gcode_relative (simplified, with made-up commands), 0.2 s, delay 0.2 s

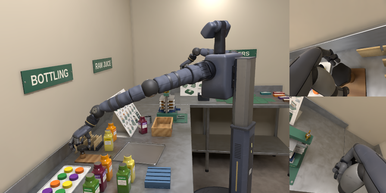R 502 -320 1166, 0 0 -100, 97 26 0, 0, tips 21 44 81, 17 48 125, 6 44 74, -10 40 66, -22 38 59. L 496 781 892, 0 0 -100, -49 -87 0, 64, tips 15 -8 124, 24 -87 126, 6 -87 125, -10 -40 66, -21 -39 60. Base. Camera -547 1422 1414, 64 -74 -21, -76 -65 -5

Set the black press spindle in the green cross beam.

T2 G91 G1 X0.0 Y0.0 Z0.0 A0.0 B0.0 C0.0 S53.0
T2 M100 (thumb) 0.0 -1.3 0.0
T2 M100 (index) 0.0 2.3 0.0
T2 M100 (middle) 0.0 2.3 0.0
